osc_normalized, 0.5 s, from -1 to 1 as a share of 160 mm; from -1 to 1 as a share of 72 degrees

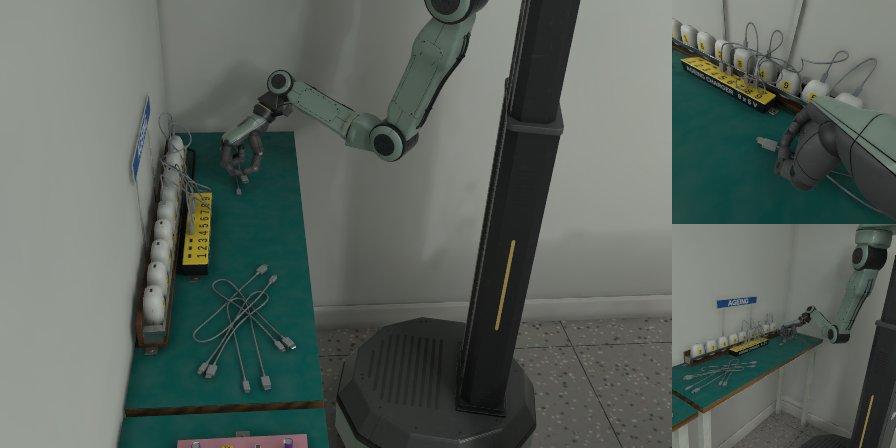R 581 -39 25, -11 35 -93, 91 42 5, 0, tips 22 47 129, 25 64 131, 8 53 78, -13 50 69. Base. Camera 91 1732 1114, 11 -82 -56, -99 -16 4

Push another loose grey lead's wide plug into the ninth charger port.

[0.010, 0.017, 0.058, -0.022, -0.055, 0.030, 0.99, 0.000, 0.000, 0.000, 0.000, 0.000, 0.000, 0.000, 0.003, -0.006, 0.000, 0.005, -0.010, 0.000, 0.000, 0.000]
